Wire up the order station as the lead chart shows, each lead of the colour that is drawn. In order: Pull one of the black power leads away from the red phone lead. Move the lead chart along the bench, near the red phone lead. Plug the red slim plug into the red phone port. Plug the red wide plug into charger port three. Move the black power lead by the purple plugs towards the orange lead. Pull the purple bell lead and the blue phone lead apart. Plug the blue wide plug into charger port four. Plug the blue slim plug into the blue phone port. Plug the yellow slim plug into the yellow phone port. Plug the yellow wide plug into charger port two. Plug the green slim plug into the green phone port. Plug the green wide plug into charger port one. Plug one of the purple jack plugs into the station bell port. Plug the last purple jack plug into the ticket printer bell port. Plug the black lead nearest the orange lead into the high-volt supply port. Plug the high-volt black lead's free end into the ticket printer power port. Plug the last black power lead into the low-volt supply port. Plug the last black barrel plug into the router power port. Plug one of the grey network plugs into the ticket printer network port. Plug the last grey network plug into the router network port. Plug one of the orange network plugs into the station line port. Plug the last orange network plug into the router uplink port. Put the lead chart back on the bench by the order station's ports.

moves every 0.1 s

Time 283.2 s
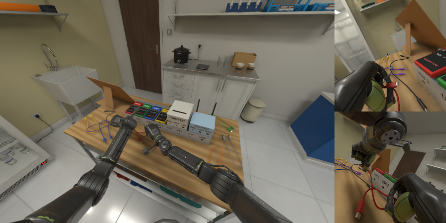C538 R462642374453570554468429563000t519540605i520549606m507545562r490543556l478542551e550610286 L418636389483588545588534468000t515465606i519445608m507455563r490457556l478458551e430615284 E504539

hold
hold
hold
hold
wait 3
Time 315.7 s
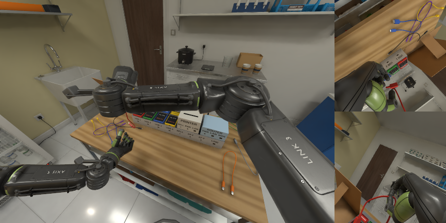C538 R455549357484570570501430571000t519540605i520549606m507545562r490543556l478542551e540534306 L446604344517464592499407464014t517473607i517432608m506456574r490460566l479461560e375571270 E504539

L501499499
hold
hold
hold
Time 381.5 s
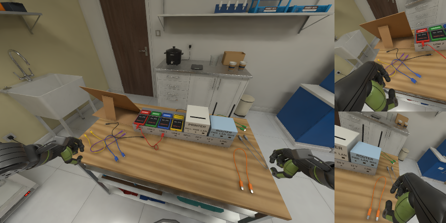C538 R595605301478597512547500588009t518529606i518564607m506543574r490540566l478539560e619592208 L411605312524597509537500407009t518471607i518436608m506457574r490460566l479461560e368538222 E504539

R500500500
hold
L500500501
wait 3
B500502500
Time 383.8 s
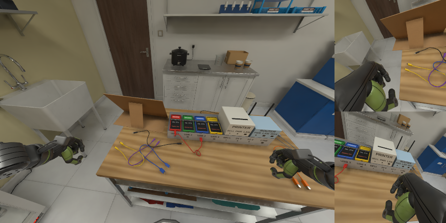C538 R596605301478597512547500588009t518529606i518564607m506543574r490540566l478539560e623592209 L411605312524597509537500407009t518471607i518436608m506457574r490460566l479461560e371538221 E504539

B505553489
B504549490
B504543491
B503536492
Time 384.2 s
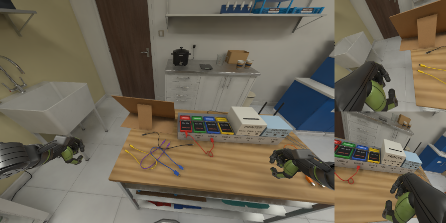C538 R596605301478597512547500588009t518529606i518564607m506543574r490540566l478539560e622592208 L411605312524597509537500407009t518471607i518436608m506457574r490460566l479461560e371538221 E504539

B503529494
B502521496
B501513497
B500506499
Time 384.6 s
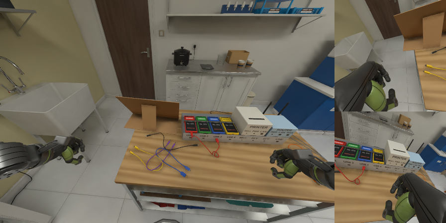C538 R596605301478597512547500588009t518529606i518564607m506543574r490540566l478539560e620592208 L412605312524597509537500407009t518471607i518436608m506457574r490460566l479461560e369538222 E504539

hold
hold
hold
hold
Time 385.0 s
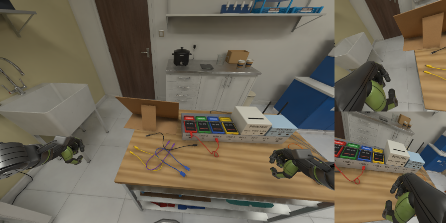C538 R595605301478597512547500588009t518529606i518564607m506543574r490540566l478539560e618592208 L411605312524597509537500407009t518471607i518436608m506457574r490460566l479461560e367538222 E504539

E500501
E503516
E507540
E511563
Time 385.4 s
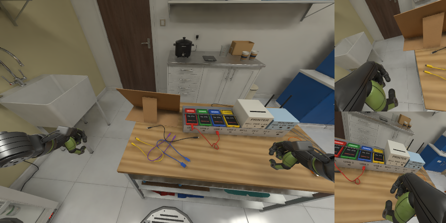C543 R597603301478597512549500587009t518529606i518564607m506543574r490540566l478539560e619590208 L412603314524597509536500407009t518471607i518436608m506457574r490460566l479461560e368536225 E505544

E512568
E509551
hold
hold
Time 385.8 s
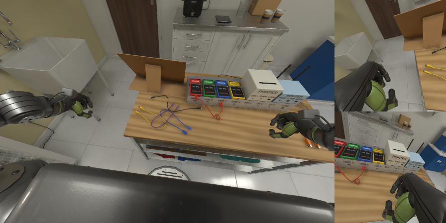C556 R599599300478597513552500586009t518529606i518564607m506543574r490540566l478539560e618586207 L415599321525597508532500405009t518471607i518436608m506457574r490460566l479461560e367532233 E507556

hold
hold
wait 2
R492501506500498501500t499497500i499503500
R483503512499495503500
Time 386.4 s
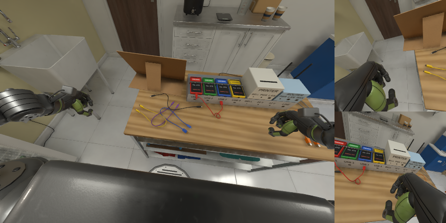C556 R598600301477597513551500586010t518529606i518565607m506543574r490540566l478539560e618586208 L415599321525597508532500405009t518471607i518436608m506457574r490460566l479461560e367532234 E507557

R474505519499492504500
R468507525499491505500i500501500
R465507526500490505500
R466506525500489505500
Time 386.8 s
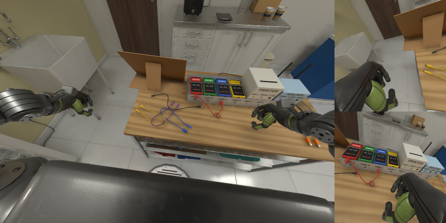C556 R584603310470595508539505592014t517527606i517568608m506543574r490540566l478539560e626577219 L415599321524597508532500405009t518471607i518436608m506457574r490460566l479461560e367532233 E507557

R467505523501488504500
R469505521501488504500e502502532
R470505520501488504500e492527531
R466506523502485504500e485537535
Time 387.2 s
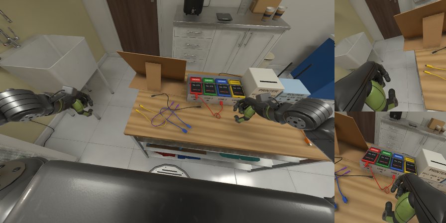C556 R571606319464593502522507597014t517526606i517568608m506543574r490540566l478539560e627577233 L415600321524597508532500405009t518471607i518436608m506457574r490460566l479461560e367532233 E507557

R461508527503481503500
R458507529504478501500
R457507528505477500500
R457507527506477499500
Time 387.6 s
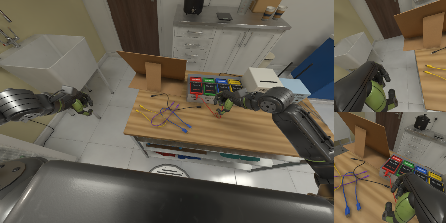C556 R553609330463593494490503600014t517526606i517568608m506543574r490540566l478539560e617591252 L415599321524597508532500405009t518471607i518436608m506457574r490460566l479461560e367532233 E507557

R457508527508476498500
R458507527508475497500
R460507525509475495500
R462506524509476494500
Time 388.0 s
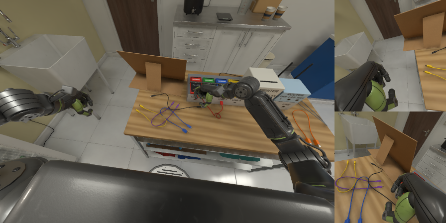C556 R535613342471595491454494589014t517526606i517568608m506543574r490540566l478539560e605596269 L415599321524597508532500405009t518471607i518436608m506457574r490460566l479461560e368532233 E507557

R463506523510477493500
R463506521510477492500
R464506520510477491500
R465506520511478491500
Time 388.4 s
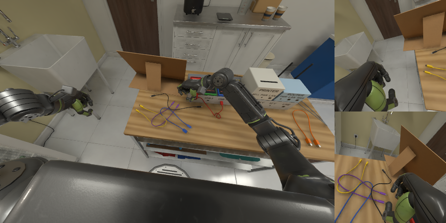C556 R519616352485599496425491566014t517526606i517568608m506543574r490540566l478539560e592594285 L415599321525597508532500405009t518471607i518436608m506457574r490460566l479461560e368532233 E507557

R466506519511479490500
R467506518511479489500
R469506517511480490500
R475512513510483492500
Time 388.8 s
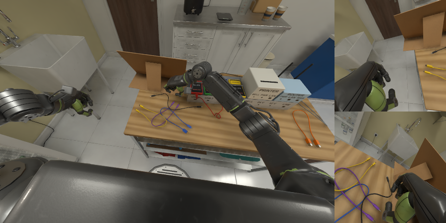C556 R505620361500600509407496537014t517526606i517568608m506543574r490540566l478539560e577589296 L415599321525597508532499405009t518471607i518436608m506457574r490460566l479461560e368532233 E507557

R482518509508488493500
R491520505504494496500
R497517501502498499500
R500511499
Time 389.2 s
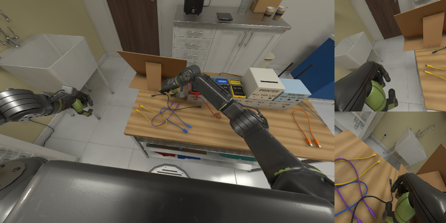C556 R500628364505599516403500526014t517526606i517568608m506543574r490540566l478539560e571590297 L416599320525597508532500405009t518471607i518436608m506457574r490460566l479461560e368532233 E507557

R501504499
hold
hold
hold
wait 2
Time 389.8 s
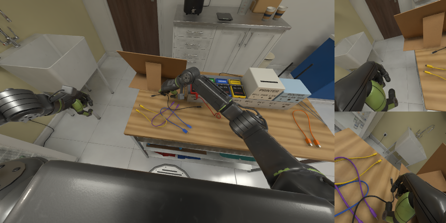C556 R500629364505598517403500526014t517526606i517568608m506543574r490540566l478539560e571590297 L416599321525597508532500405009t518471607i518436608m506457574r490460566l479461560e368532233 E507557

R502498498
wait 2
R501499499
hold
R501501499
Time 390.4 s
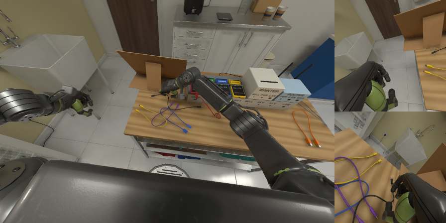C556 R500629364505598517403500526014t517526606i517568608m506543574r490540566l478539560e571590297 L416599321525597508532500405009t518471607i518436608m506457574r490460566l479461560e368532233 E507557

R501508498
R502515497
R502518498
R502517498
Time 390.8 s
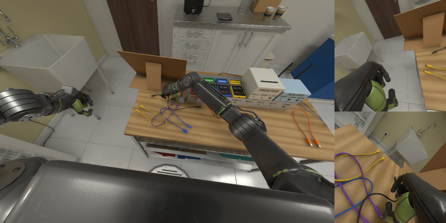C556 R500636363505598517403500526014t517526606i517568608m506543574r490540566l478539560e571593295 L416599321525597508532500405009t518471607i518436608m506457574r490460566l479461560e368532233 E507557

R501513498
R501508499
R501504499
hold
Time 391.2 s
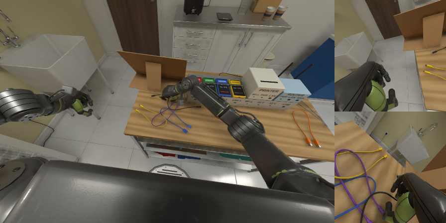C556 R501639363505598517403500526014t517526606i517568608m506543574r490540566l478539560e570594294 L416599321525597508532500405009t518471607i518436608m506457574r490460566l479461560e368532233 E507557

hold
Rt501505500i501495500
hold
Ri500495500
Ri500495500
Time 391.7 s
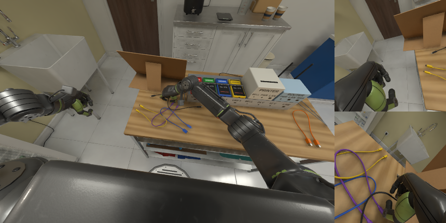C556 R501639363505598517403500526007t518531606i518563608m506543574r490540566l478539560e570594294 L416599321525597508532500405009t518471607i518436608m506457574r490460566l479461560e368532233 E507557

Ri500495500
Rt500502500i501495500
Rt500503500i501495500
Rt500504500i501495500
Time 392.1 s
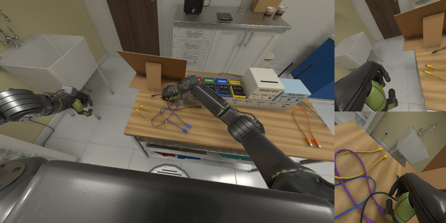C556 R501639363505598517403500526002t518533606i519557608m506543574r490540566l478539560e570594294 L416599321525597508532500405009t518471607i518436608m506457574r490460566l479461560e368532233 E507557

Ri500495500
Rt499503500i500495499
Rt500503500i501495499
Rt500503500i501495499
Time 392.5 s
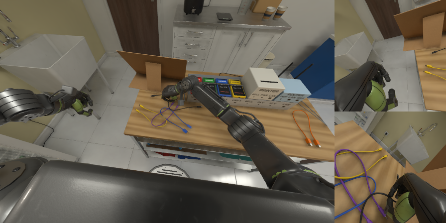C556 R501639363505598517403500526000t518537606i519552608m506543574r490540566l478539560e570594294 L416599321525597508532500405009t518471607i518436608m506457574r490460566l479461560e368532233 E507557

Rt500503500
Rt500505500
Rt500502499i500498498
Rt500506496i501494495m500500498r500500499l501500499
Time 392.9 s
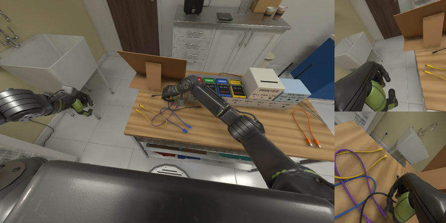C556 R501639363505598517403500526000t518537608i519552609m506543574r490540566l478539560e570594294 L416599321525597508532500405009t518471607i518436608m506457574r490460566l479461560e368532233 E507557

Rt501509494i502490493m500500497r500500497l501500497
Rt501511494i502489493m500500497
Rm500500497r500500497l501500497
Rm500500497r500500497l501500498
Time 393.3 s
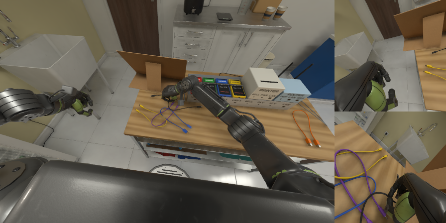C556 R501639363505598517403500526000t518538607i520551609m506543571r490540563l479539556e570594294 L416599321525597508532500405009t518471607i518436608m506457574r490460566l479461560e368532233 E507557

Rm500500497l500500498
Rm500500497r500500497l500500498
Rm500500497l500500498
R501497499m500500497r500501497l500501498
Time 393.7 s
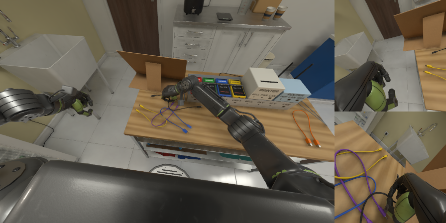C556 R501639363505598517403500526000t518538607i520551609m506543566r490540559l479540554e570594294 L416599321525597508532500405009t518471607i518436608m506457574r490460566l479461560e368532233 E507557

R501491499m500500497l500501498
R501486499m500501498
R501485499m500501498r500501499l500501499
R501486499m500501499l500501499
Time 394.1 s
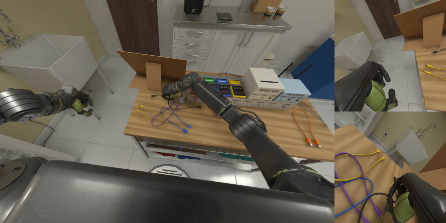C556 R501634363505598517403500526000t518538607i520551609m506544563r490541557l478541552e571593295 L416599321525597508532500405009t518471607i518436608m506457574r490460566l479461560e368532233 E507557

R500486499m500501499r499501499
R500488499r499501499
R501492499
Rr500501499
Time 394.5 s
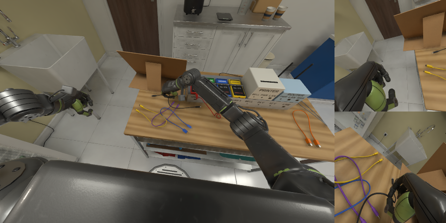C556 R501630363505598517403500526000t518538607i520551609m506545563r490542556l478542551e572591296 L416599321525597508532500405009t518471607i518436608m506457574r490460566l479461560e368532233 E507557

hold
hold
R500505499r500501500
R500511499
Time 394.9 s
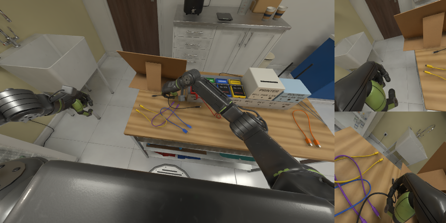C556 R500632363505598517403500526000t518538607i520551609m506545563r490543556l478542551e571591296 L416599321525597508532500405009t518471607i518436608m506457574r490460566l479461560e368532233 E507557

R501514499
R501513499
R501512499
R501510498t501510494
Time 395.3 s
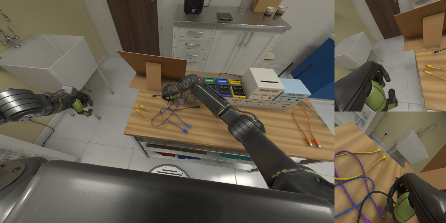C556 R500638363505598517403500526000t518538607i520551609m506545563r490543556l478542551e570594295 L416599321525597508532500405009t518471607i518436608m506457574r490460566l479461560e368532233 E507557

R501506498t501506496i501494495m500499503r500499502l500499501
Rt500500498i499503498m500498507r500499503l500499503
Rt499495499i498509499m500499507r500498508l501497506
Rt499494500i498510500m500500506r500498507l501498507
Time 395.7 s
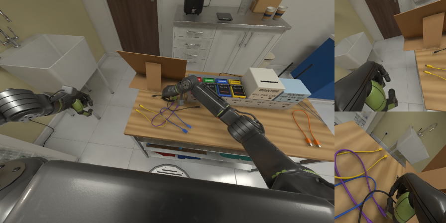C556 R501639363505598517403500526000t518535605i519557607m506543569r490541562l479539556e570594294 L416599321525597508532500405009t518471607i518436608m506457574r490460566l479461560e368532233 E507557

Ri498508500m500500506
Rt500498501i499503500m500499503r500500502
Rm500500502r500500502
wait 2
R501501499
